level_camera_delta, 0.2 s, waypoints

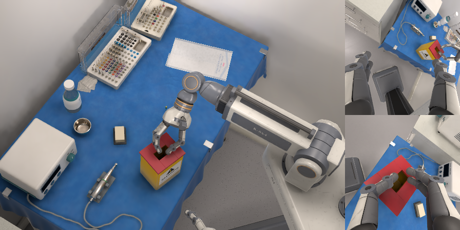R 75 1482 697, -34 68 -65, -91 -40 7, 17, tips 0 -18 145, 12 16 146, -12 18 147. L 130 1332 354, -43 84 34, 6 -35 94, 126, tips 0 75 145, 12 -74 147, -12 -74 147. Camera 1682, 6 87 49, 100 -7 0

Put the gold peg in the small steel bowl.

R500500500500500500501t500500500i500501501m500500500
